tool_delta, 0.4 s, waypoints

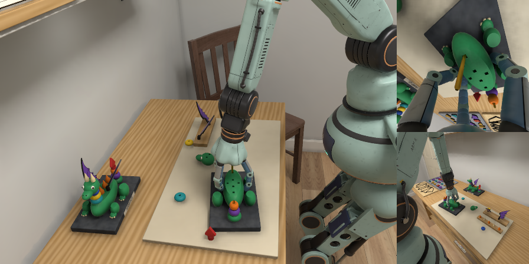R 19 616 690, -19 98 -5, 42 4 -91, 40, tips 0 -10 146, 56 31 149, -9 6 148. Base. Camera 684, -4 54 84, 100 8 0

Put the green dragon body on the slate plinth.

R501500501500500500505t500496499i504502500m501500500 B500500500
